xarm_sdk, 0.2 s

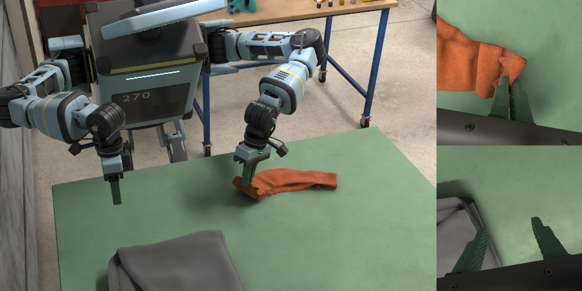R 598 -194 164, 9 -1 -100, -99 6 -9, 61. L 551 182 66, 13 -21 -97, 47 -85 25, 4. Base. Camera 1702 -267 1091, -77 24 -59, 30 95 0
right.set_servo_cartesian([597.7, -194.2, 164.1, -174.7, -0.1, -93.7])
right.set_gripper_position(471)
left.set_servo_cartesian([551.2, 182.3, 65.7, 165.4, -0.5, 29.3])
left.set_gripper_position(34)
base.move(0.0, 0.0, 0.0)

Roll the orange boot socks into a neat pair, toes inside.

right.set_servo_cartesian([597.6, -194.1, 163.7, -174.7, -0.1, -93.7])
left.set_servo_cartesian([545.2, 192.3, 70.3, 159.8, -0.4, 29.3])
left.set_gripper_position(32)
base.move(-0.1, 0.0, 0.0)
